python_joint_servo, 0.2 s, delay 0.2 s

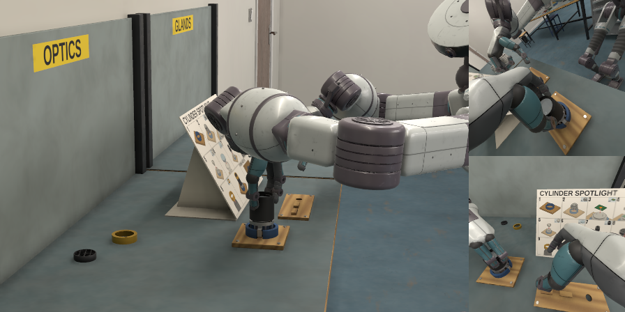R joints 110 43 -68 134 51 -76 99, 624 52 144, 0 54 -84, 100 0 1, 48, tips 21 11 153, 21 104 155, 8 55 93. L joints 134 66 -95 109 127 -75 -67, 623 253 101, 1 0 -100, 28 96 1, 52, tips 22 -20 153, 34 -92 155, 9 -94 155. Torso joints 280. Base. Camera 149 1928 600, 30 -93 -22, -95 -31 1
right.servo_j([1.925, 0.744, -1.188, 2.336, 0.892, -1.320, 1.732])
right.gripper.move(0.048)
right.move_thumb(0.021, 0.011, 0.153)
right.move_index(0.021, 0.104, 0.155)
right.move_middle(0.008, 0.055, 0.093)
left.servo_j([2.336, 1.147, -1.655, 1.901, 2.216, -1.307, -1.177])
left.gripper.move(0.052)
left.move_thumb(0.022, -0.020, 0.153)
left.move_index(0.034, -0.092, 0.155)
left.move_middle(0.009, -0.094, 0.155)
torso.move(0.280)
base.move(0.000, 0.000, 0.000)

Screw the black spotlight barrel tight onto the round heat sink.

right.servo_j([1.924, 0.745, -1.188, 2.336, 0.892, -1.317, 1.731])
left.servo_j([2.320, 1.107, -1.638, 1.861, 2.244, -1.398, -1.285])
left.gripper.move(0.056)
left.move_thumb(0.022, -0.018, 0.153)
left.move_index(0.034, -0.094, 0.155)
left.move_middle(0.009, -0.096, 0.155)
